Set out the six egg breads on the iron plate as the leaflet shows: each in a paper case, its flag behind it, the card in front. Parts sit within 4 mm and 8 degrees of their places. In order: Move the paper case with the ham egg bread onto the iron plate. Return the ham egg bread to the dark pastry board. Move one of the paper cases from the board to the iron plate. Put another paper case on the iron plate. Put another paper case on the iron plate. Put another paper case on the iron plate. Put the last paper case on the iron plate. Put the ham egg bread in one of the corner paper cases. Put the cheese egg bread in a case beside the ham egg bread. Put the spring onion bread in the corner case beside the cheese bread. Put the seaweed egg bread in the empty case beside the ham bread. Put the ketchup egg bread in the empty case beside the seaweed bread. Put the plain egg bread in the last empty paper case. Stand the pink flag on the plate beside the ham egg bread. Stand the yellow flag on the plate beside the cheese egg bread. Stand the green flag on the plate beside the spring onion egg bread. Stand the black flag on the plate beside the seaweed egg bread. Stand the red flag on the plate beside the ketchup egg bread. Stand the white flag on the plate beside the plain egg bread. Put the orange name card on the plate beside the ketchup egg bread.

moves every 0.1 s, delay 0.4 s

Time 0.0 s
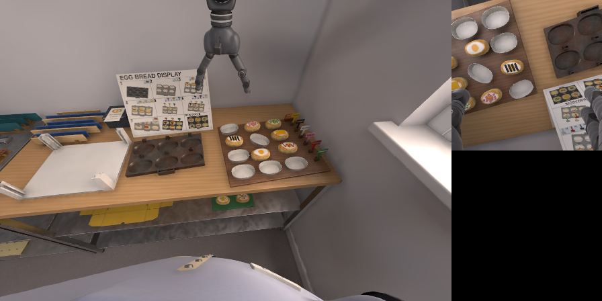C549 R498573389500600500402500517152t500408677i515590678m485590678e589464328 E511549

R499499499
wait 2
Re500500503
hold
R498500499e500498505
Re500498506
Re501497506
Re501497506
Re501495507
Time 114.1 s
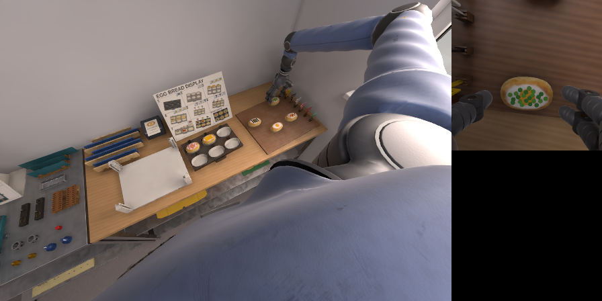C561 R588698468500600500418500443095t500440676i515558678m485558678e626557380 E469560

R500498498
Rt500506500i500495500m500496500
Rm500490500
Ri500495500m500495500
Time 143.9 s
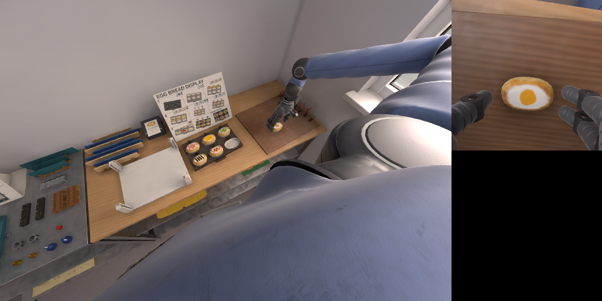C560 R583699410500600500415500448094t500441677i515558678m485558678e657556353 E469560

R500498498500501500500
Rt500505500i500496500m500496500
Ri500495500m500495500
Rt500505500i500495500m500495500
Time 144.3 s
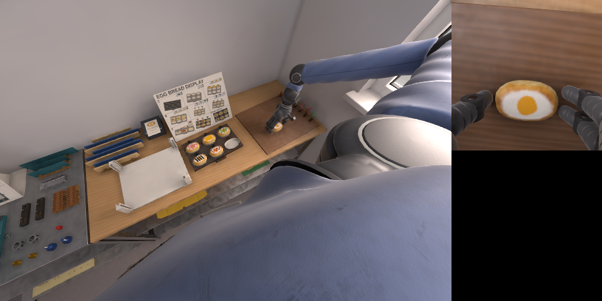C561 R583705410500600500415500448094t500441677i515558678m485558678e655557355 E469560

Rt500504500i500495500m500495500
Rt500504500i500495500m500495500
Rt500504500i500495500
Ri500498500
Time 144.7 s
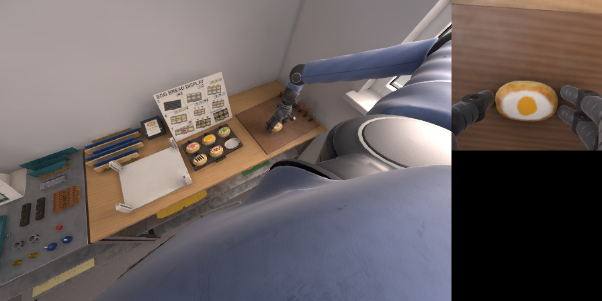C560 R583704410500600500414500449088t500444677i515555678m485555678e655557355 E469560

Rt500505500i500496500m500496500
Rt500505500i500496500m500495500
Rt500505500i500495500
Rt500504500i500496500m500496500
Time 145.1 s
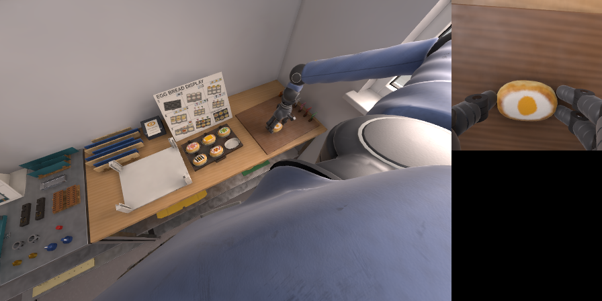C560 R583704410500600500414500449079t500448677i515550678m485550678e655557355 E469560

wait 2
R497489498
R494480497t500501500
R487481494i500499500
R479486490m500499500e495497507
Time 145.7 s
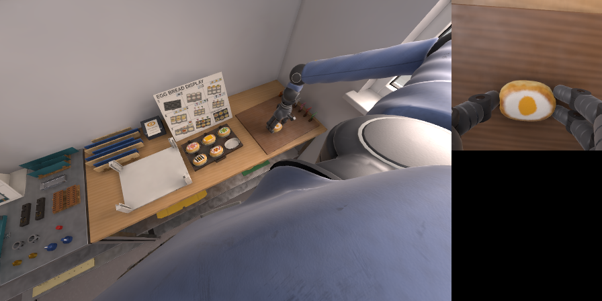C560 R583704410500600500414500449071t500452677i515546678m485546678e655557355 E469560

R468489486
R459490483
R454492479500499500500
R452492479
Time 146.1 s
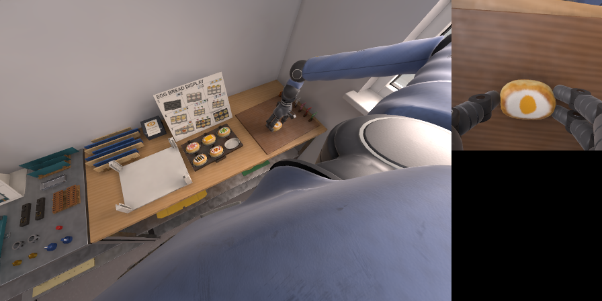C560 R580699409500600500414500449071t500452677i515546678m485546678e656556354 E469560

R451493478e474504525
R452494479
R451495479
R451497478
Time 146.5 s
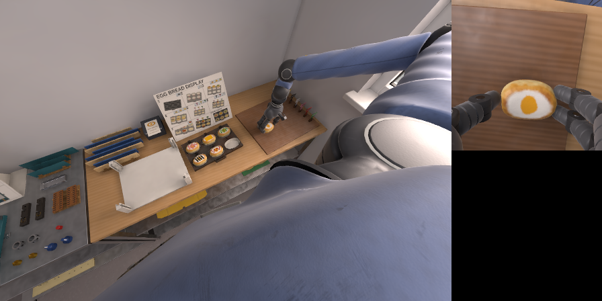C560 R564695402500600500414500448072t500452677i515546678m485546678e650557361 E469560

R451498478
R451500479499499500500e461508527
R453502479e459507526
R455502480
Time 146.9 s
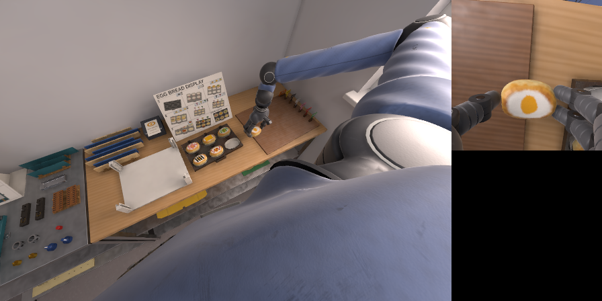C560 R543693393500600501414500448072t500452677i515546678m485546678e638559372 E469560

R466502484
R477501488
R489500494
hold
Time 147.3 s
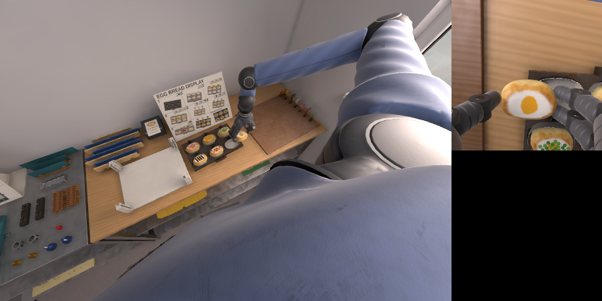C561 R522694384500600500415500448072t500452677i515546678m485546678e620563384 E469560

R500498499
hold
R499498499501500500500
hold
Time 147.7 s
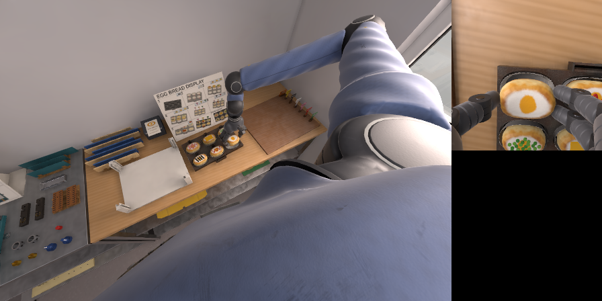C561 R511695379500600500415500447072t500452677i515546678m485546678e610566389 E469560

hold
R499507499
R499514500
R500515500
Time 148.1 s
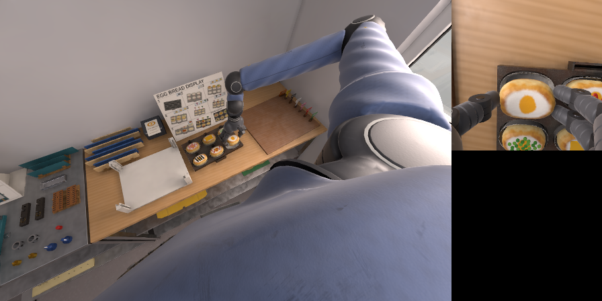C561 R511695379500600500415500447072t500452677i515546678m485546678e610566389 E469560

R500512499i500499500
R500506498t500499500i500501500m500501500
Rt500495500i500505500m500505500
Rt500493500i500508500m500508500
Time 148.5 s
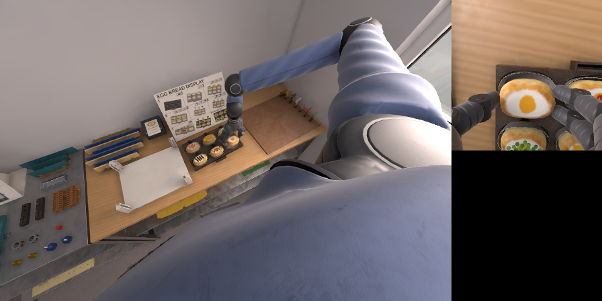C560 R511698380500600500415500448072t500452677i515546678m485546678e609568390 E469560

Rt500493500i500507500m500507500
Rt500495499
Rt500498500
hold
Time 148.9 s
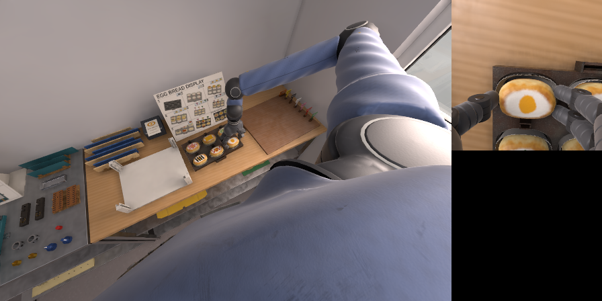C561 R511702379500600500415500447075t500450677i515548678m485548678e608570389 E469560

Rt500501500
hold
hold
hold
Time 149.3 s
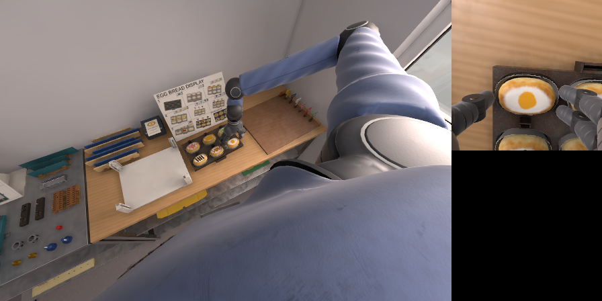C561 R511702379500600500415500447089t500443677i515554678m485554678e608570389 E469560

R500489499e500493500
R501481500500499500500t500504500i500496500m500496500
R506482502500497500500t500512500i500488500m500489500
R513488505500495500500m500488500
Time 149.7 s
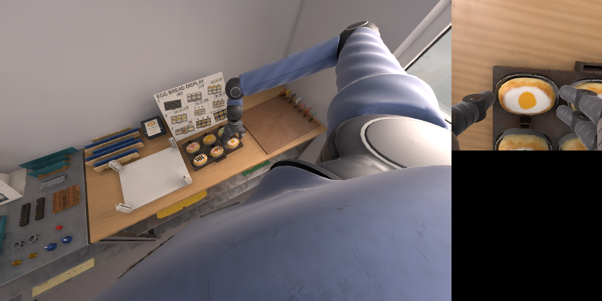C561 R511702379500600500415500448088t500444677i515555678m485554678e608570389 E469560

R524490513499491500500t500512500i500488500m500488500
R534491519499487500500t500512500i500488500m500488500
R542492522499485500500t500512500i500488500m500488500
R546491524499483500500t500513500i500487500m500487500e539486476
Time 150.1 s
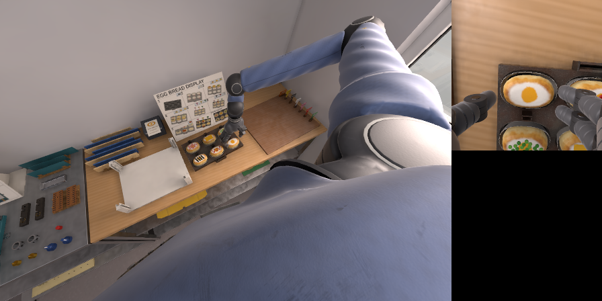C561 R512697380500600500416500446080t500448677i515551678m485551678e611566389 E469560

R546491525499483500500t500513500i500487500m500487500e536487476
R546492525500483500500t500513500i500487500m500487500e533488476
R547493526500482500500t500503499i500497499m500497499
R547493526499482500500t500510496i500492497m500492497
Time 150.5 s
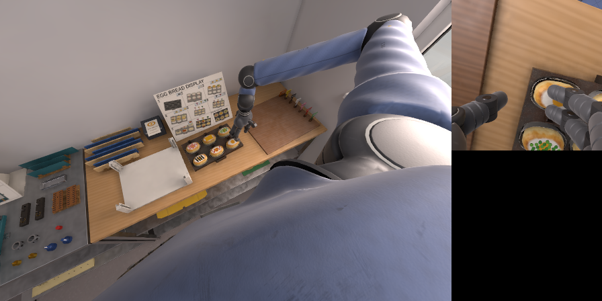C561 R526693388500600499427499431050t500464677i515536678m485536679e625562381 E469560

R547494525499483500500t500503499i500498499m500497499
R547494525500483500500t500509498i500493499m500492499
R546494525500482500500t500512496i500490497m500490497
R547494525500482499500t500498502i500500501m500500501
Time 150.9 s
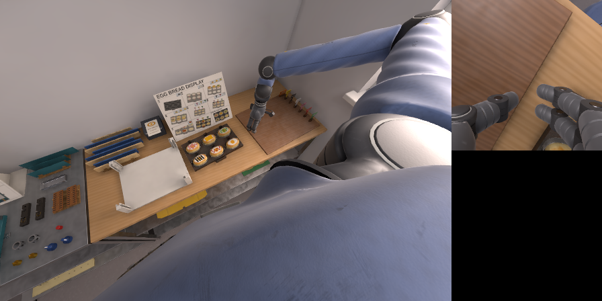C560 R547690400499600498448498414022t500478677i515522678m485522678e639557371 E469560

R547493525500483499500i500502502
R545493525500483500500
R547493526499482500500i500502501
R547494526499482500500
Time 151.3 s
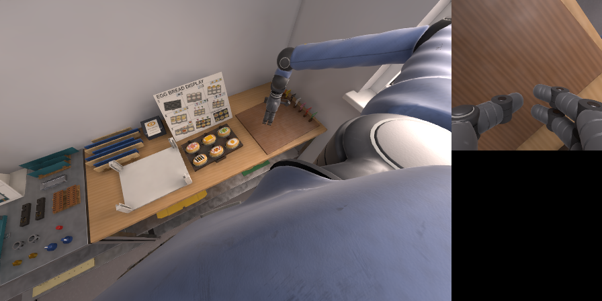C560 R567689412500600496473496404007t500486674i515516676m485515676e649555362 E469560

R546494525500483500500t500499500
R546493525500483500500e501497500
R546493525500482499500e498497502
R546493526501482499500e497499505
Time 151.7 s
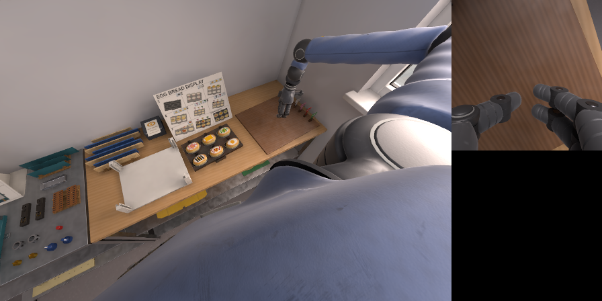C560 R588686425501600494500494400015t500481677i515518678m485518678e654554356 E469560

R545496524500483500500
R542497523500484500500
R533499518500487499500
R522500512501491499500
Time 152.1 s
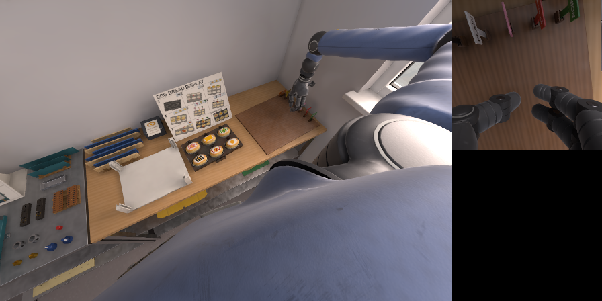C560 R609684437502600493527493404016t500480677i515518678m485518678e655552355 E469560

R510500505
hold
R500498498500500499500
hold
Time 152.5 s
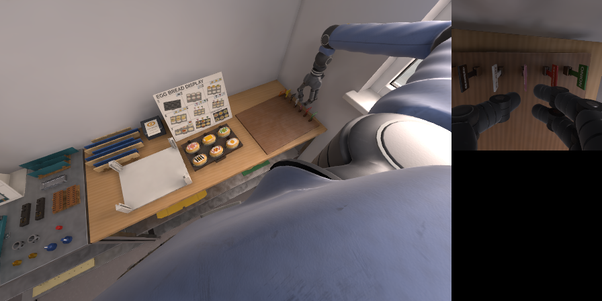C561 R627684447502600493548492413016t500480677i515518678m485518678e653552357 E469560

hold
R501507499
R502514500
R502515500
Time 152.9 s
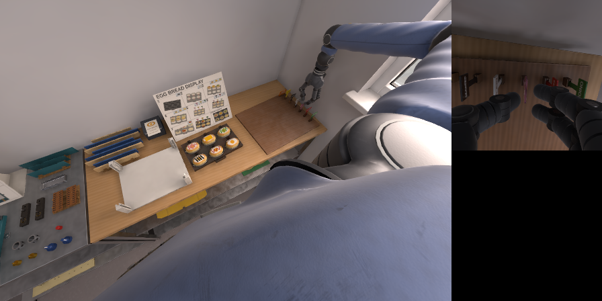C561 R630684449503600493552493415016t500480677i515519678m485518678e653553357 E469560

R501511499
R500506497
R499500498
hold
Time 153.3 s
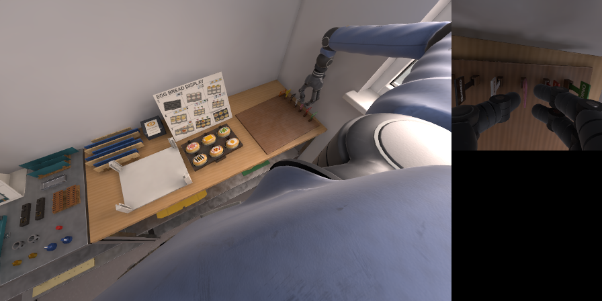C561 R631688449504600493552492415016t500480677i515519678m485518678e652553359 E469560

Rt500505500i500496500m500496500
Ri500495500
Rt500505500i500495500m500495500
Rt500506500i500495500m500495500
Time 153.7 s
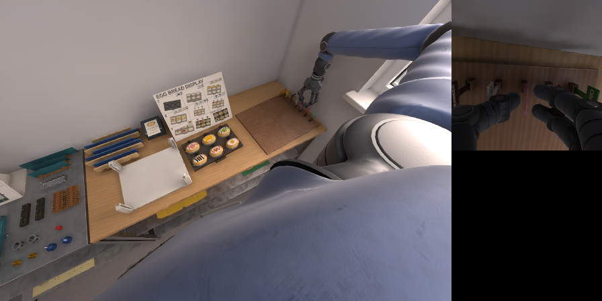C561 R631692449504600493552492415016t500480677i515519678m485518678e651554359 E469560

Rt500505500i500495500m500495500
Rt500505500i500495500m500495500
Rt500501500i500495500m500495500
Rt500503498i500498499m500499499
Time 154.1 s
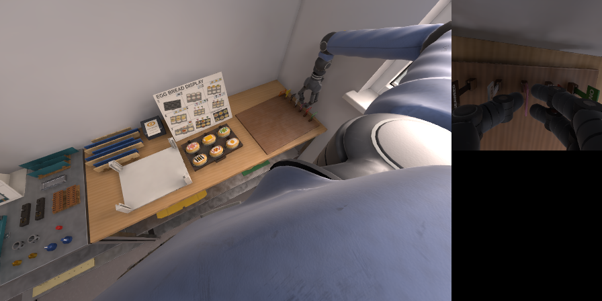C561 R631691449504600493552492415008t500485677i515514678m485515678e651554359 E469560

Rt500506497i500497498m500497498
Rt500510495i500495497m500496497
Rt500509496
Rt500508497m500495498
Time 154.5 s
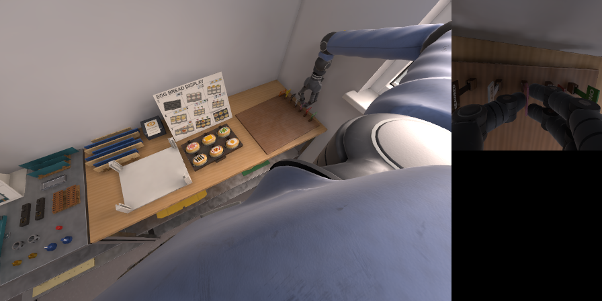C561 R631691449504600493552492415000t500488677i515511679m485511679e651554359 E469560

hold
Rm500494498
R500497498
hold
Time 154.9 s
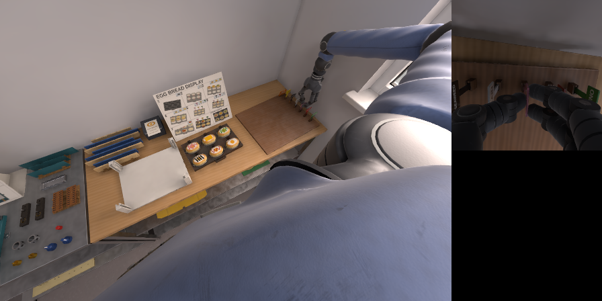C561 R631691449504600493552492415000t500489676i515510678m485511678e651554359 E469560

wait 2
R499489498
R499480498
R498478497
R494481496
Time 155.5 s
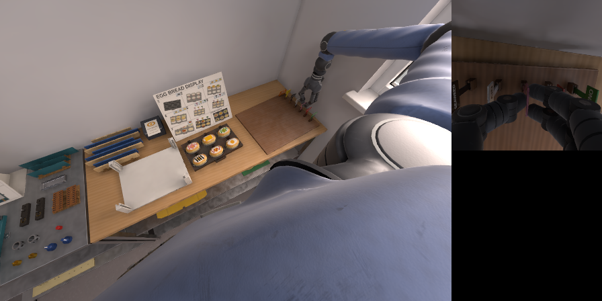C561 R631691449504600493552492415000t500489676i515510678m485511678e651554359 E469560

R485488494
R475494491
R464497486
R454496482500499500500e495498507
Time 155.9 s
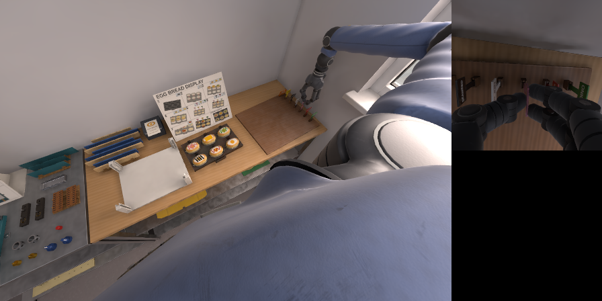C561 R631685449504600494552493415000t500489676i515510678m485511678e653553357 E469560

R449495480e494497507
R448495480
R448496480
R449496481499500500500
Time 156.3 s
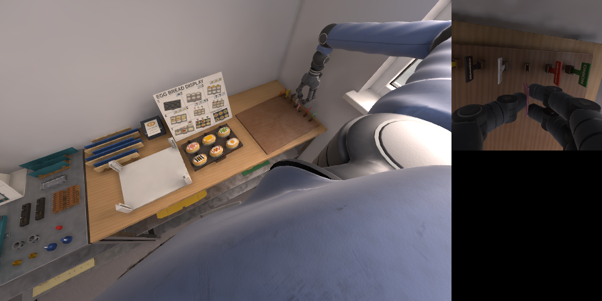C561 R621682445504600494552493415000t500489676i515510678m485511678e653552356 E469560

R448496480
R448496480
R449496480e483500517
R448495480e480497520
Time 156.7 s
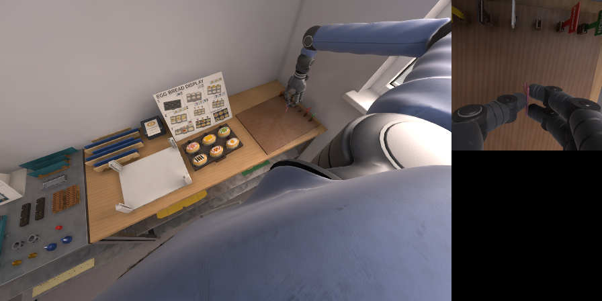C560 R598681437504600494552493415000t500489676i515510678m485511678e651552359 E469560

R448495481e479500519
R448496481e478503519
R449496480e475501521
R449496480
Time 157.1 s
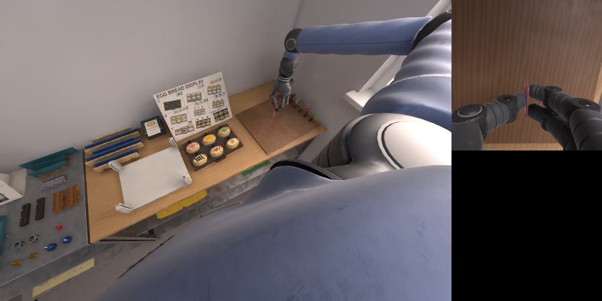C561 R576680428504600494552492415000t500489676i515510678m485511678e645552365 E469560

R449495480
R449495480
R448496480
R448496480e464500522
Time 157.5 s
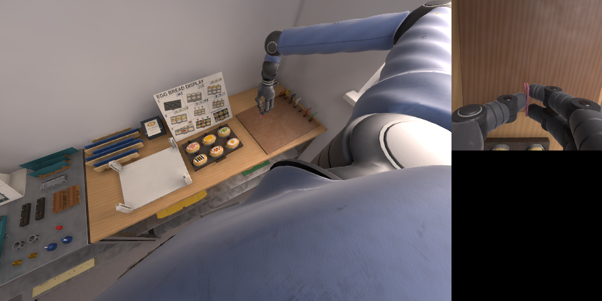C561 R553679420504600494552492415000t500489676i515510678m485511678e635552374 E469560

R447496481e457490525
R447496481500500500500e456491523
R449496480e458500520
R448495480e457499518
